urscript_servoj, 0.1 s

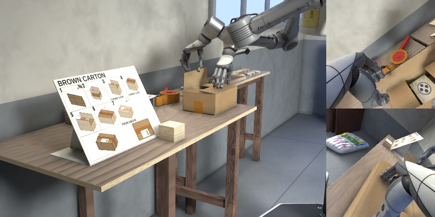R joints -11 51 -14 130 60 -60 -25, 407 -312 121, 2 2 -100, 55 84 3, 104, tips 9 -10 133, 25 112 135, 7 113 135, -12 113 132. L joints 65 2 -77 84 28 -70 66, 571 -255 209, 0 -1 -100, -84 55 -1, 39, tips 14 -23 134, 25 -78 136, 6 -78 135, -12 -77 131. Torso joints 844. Base. Camera 735 1703 485, -1 -97 -24, -100 1 0
servoj([-0.1959, 0.8979, -0.2430, 2.2615, 1.0527, -1.0540, -0.4428]) # right
rq_move(0) # right
set_thumb([0.009, -0.010, 0.133]) # right
set_index([0.025, 0.112, 0.135]) # right
set_middle([0.007, 0.113, 0.135]) # right
set_ring([-0.012, 0.113, 0.132]) # right
servoj([1.1272, 0.0353, -1.3492, 1.4682, 0.4903, -1.2258, 1.1528]) # left
rq_move(160) # left
set_thumb([0.014, -0.023, 0.134]) # left
set_index([0.025, -0.078, 0.136]) # left
set_middle([0.006, -0.078, 0.135]) # left
set_ring([-0.012, -0.077, 0.131]) # left
set_torso([0.844])
set_base([0.000, 0.000, 0.0000])

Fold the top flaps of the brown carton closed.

servoj([-0.1932, 0.8885, -0.2585, 2.2493, 1.0326, -1.0572, -0.4406]) # right
rq_move(1) # right
set_thumb([0.008, -0.010, 0.133]) # right
set_index([0.025, 0.111, 0.135]) # right
set_middle([0.006, 0.113, 0.135]) # right
set_ring([-0.012, 0.113, 0.131]) # right
servoj([1.1413, -0.0147, -1.3615, 1.3453, 0.4867, -1.1511, 1.1365]) # left
rq_move(157) # left
set_thumb([0.014, -0.022, 0.134]) # left
set_index([0.025, -0.079, 0.135]) # left
set_ring([-0.012, -0.079, 0.132]) # left
set_base([0.000, 0.000, -0.0003])
